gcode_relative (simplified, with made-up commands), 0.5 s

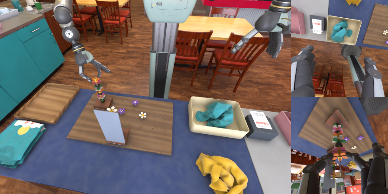R 469 -386 238, 29 36 -88, -74 67 3, 30, tips 0 -24 145, 23 87 141, 0 23 147, -23 86 141. L 468 354 439, 0 0 -100, 0 -100 0, 126, tips 0 76 145, 23 -74 147, 0 -74 147, -23 -74 147. Base. Camera 1045 -38 718, -69 -7 -72, -10 99 0

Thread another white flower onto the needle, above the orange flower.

T1 G91 G1 X-1.4 Y2.7 Z20.2 A0.0 B0.0 C-3.1 S42.2
T1 M100 (thumb) 0.0 -4.5 0.1
T1 M100 (index) 0.0 14.6 -10.9
T1 M100 (middle) 0.0 4.4 0.0
T1 M100 (ring) 0.0 14.3 -10.5
